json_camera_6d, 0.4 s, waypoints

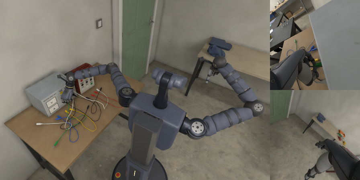R 522 -86 1188, -7 73 68, 49 -57 66, 96, tips 15 -12 123, 21 106 124, 4 106 125, -13 107 122, -28 104 102. L -549 85 1359, -10 55 83, 36 -75 55, 0, tips 17 -38 106, 19 -53 108, 6 -45 63, -10 -43 57, -22 -42 51. Base. Camera 1107, 7 -73 -68
{"right": {"position": [0.522, -0.086, 1.188], "rotation": [-0.868, -0.378, 0.321, 0.491, -0.569, 0.660], "gripper": 0.096, "thumb": [0.015, -0.012, 0.123], "index": [0.021, 0.106, 0.124], "middle": [0.004, 0.106, 0.125], "ring": [-0.013, 0.107, 0.122], "little": [-0.028, 0.104, 0.102]}, "left": {"position": [-0.549, 0.085, 1.359], "rotation": [-0.928, -0.352, 0.121, 0.358, -0.754, 0.551], "gripper": 0.000, "thumb": [0.017, -0.038, 0.106], "index": [0.019, -0.053, 0.108], "middle": [0.006, -0.045, 0.063], "ring": [-0.010, -0.043, 0.057], "little": [-0.022, -0.042, 0.051]}, "base": [0.000, 0.000, 0.000]}

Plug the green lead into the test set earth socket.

{"right": {"position": [0.521, -0.087, 1.189], "rotation": [-0.869, -0.377, 0.321, 0.491, -0.569, 0.660], "gripper": 0.096, "thumb": [0.015, -0.012, 0.123], "index": [0.021, 0.106, 0.124], "middle": [0.004, 0.106, 0.125], "ring": [-0.013, 0.107, 0.122], "little": [-0.028, 0.104, 0.102]}, "left": {"position": [-0.561, 0.078, 1.366], "rotation": [-0.935, -0.337, 0.106, 0.337, -0.761, 0.555], "gripper": 0.000, "thumb": [0.021, -0.061, 0.089], "index": [0.025, -0.031, 0.090], "middle": [0.006, -0.045, 0.063], "ring": [-0.010, -0.043, 0.055], "little": [-0.021, -0.041, 0.051]}, "base": [0.000, 0.000, 0.000]}
